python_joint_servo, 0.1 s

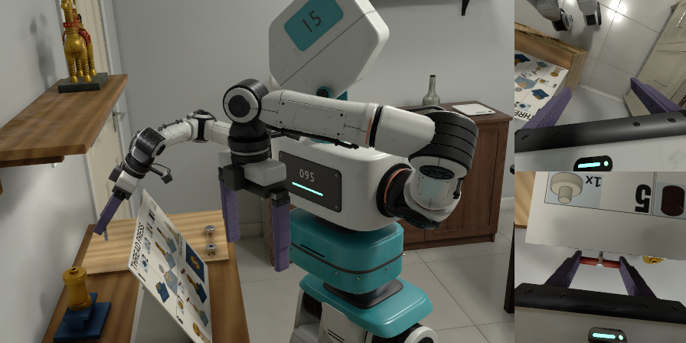R joints 104 86 -93 124 62 -86 70, 461 -466 206, 49 -33 -81, 55 84 0, 79. L joints 137 34 -107 93 -51 99 -123, 411 159 359, 0 0 -100, 0 100 0, 128. Torso joints 378. Base. Camera 892 840 810, -55 -76 -35, -80 60 -6
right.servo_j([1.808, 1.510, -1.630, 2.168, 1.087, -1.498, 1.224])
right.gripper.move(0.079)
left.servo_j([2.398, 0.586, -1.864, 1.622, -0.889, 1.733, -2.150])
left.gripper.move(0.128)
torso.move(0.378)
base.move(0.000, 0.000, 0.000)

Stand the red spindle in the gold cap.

right.servo_j([1.895, 1.324, -1.714, 2.089, 1.117, -1.530, 1.327])
right.gripper.move(0.069)
left.servo_j([2.398, 0.587, -1.864, 1.622, -0.888, 1.733, -2.151])
